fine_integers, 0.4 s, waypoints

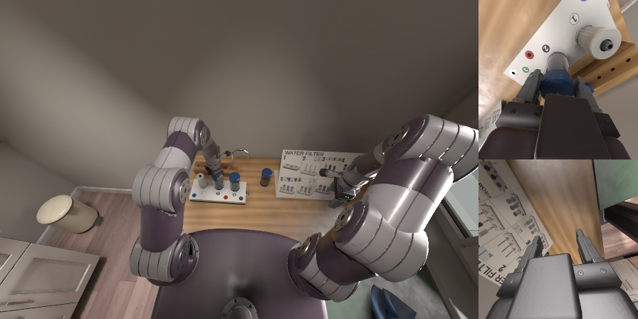R 329 -365 280, 0 0 -100, -98 22 0, 68. L 468 155 148, 1 0 -100, 80 60 1, 68. Base. Camera 16 4 938, 59 4 -81, 7 -100 0
32862,-36501,28014,-19636,24483,-37,6786,46823,15544,14785,14054,28005,88,6787,0,0,0

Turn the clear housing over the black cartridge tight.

32880,-36512,28003,-19634,24482,-31,6786,46819,15585,14759,12573,28690,69,5187,-7,0,0
